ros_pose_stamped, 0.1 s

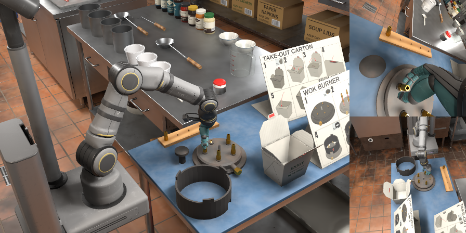R 474 4 952, -23 -30 -93, 56 74 -38, 23, tips 12 22 105, 20 57 105, 6 58 105. Base. Camera -234 -1020 1906, 42 72 -55, 85 -53 -5
pose: {position: {x: 0.4742, y: 0.0039, z: 0.9519}, orientation: {x: -0.312, y: -0.930, z: 0.182, w: 0.061}}
gripper: {position: 0.0232}
thumb: {thumb_x: 0.0123, thumb_y: 0.0217, thumb_z: 0.1045}
index: {index_x: 0.0201, index_y: 0.0574, index_z: 0.1052}
middle: {middle_x: 0.0056, middle_y: 0.0576, middle_z: 0.1051}
base: {forward: 0.0000, left: 0.0000, turn_left: 0.000}

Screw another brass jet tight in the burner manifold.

pose: {position: {x: 0.4747, y: 0.0034, z: 0.9526}, orientation: {x: 0.043, y: -0.981, z: 0.190, w: -0.005}}
gripper: {position: 0.0237}
thumb: {thumb_x: 0.0125, thumb_y: 0.0223, thumb_z: 0.1045}
index: {index_x: 0.0202, index_y: 0.0573, index_z: 0.1052}
middle: {middle_x: 0.0056, middle_y: 0.0574, middle_z: 0.1050}
